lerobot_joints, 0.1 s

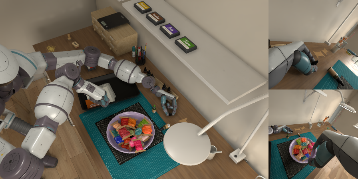R joints 145 26 -83 119 -106 97 -75, 633 83 321, 3 14 -99, 98 -19 1, 26, tips 21 26 153, 22 90 155, 9 54 93. L joints 95 50 -66 67 114 -21 26, 1000 329 15, 29 -82 -49, -94 -34 1, 5, tips 23 -40 153, 24 -77 155, 9 -55 83. Torso joints 281. Camera 1001 -659 1359, -16 64 -76, 97 24 0
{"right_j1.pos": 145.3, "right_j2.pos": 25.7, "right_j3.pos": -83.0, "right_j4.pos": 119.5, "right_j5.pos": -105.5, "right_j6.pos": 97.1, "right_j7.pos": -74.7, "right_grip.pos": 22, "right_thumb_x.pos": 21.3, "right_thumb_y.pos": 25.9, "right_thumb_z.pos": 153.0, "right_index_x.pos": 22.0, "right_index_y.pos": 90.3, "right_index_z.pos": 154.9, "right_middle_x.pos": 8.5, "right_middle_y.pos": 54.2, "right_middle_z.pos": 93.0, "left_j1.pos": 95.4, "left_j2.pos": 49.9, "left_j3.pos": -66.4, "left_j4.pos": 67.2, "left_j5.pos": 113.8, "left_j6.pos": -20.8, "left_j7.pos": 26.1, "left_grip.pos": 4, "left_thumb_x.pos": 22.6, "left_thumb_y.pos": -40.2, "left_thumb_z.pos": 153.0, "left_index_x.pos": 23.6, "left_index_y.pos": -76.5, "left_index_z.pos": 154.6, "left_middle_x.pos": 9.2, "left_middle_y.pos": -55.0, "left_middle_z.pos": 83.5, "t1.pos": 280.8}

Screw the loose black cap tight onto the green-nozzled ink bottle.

{"right_j1.pos": 145.3, "right_j2.pos": 25.7, "right_j3.pos": -83.0, "right_j4.pos": 119.4, "right_j5.pos": -105.6, "right_j6.pos": 97.1, "right_j7.pos": -74.7, "right_grip.pos": 22, "right_thumb_x.pos": 21.5, "right_thumb_y.pos": 25.8, "right_thumb_z.pos": 153.0, "right_index_x.pos": 21.5, "right_index_y.pos": 89.9, "right_index_z.pos": 154.9, "right_middle_x.pos": 8.5, "right_middle_y.pos": 54.0, "right_middle_z.pos": 92.8, "left_j1.pos": 94.9, "left_j2.pos": 49.9, "left_j3.pos": -65.9, "left_j4.pos": 66.9, "left_j5.pos": 114.2, "left_j6.pos": -21.0, "left_j7.pos": 25.3, "left_grip.pos": 0, "left_thumb_x.pos": 21.7, "left_thumb_y.pos": -43.7, "left_thumb_z.pos": 152.1, "left_index_x.pos": 23.7, "left_index_y.pos": -72.9, "left_index_z.pos": 153.7, "left_middle_x.pos": 9.2, "left_middle_y.pos": -55.1, "left_middle_z.pos": 83.6, "t1.pos": 280.7}
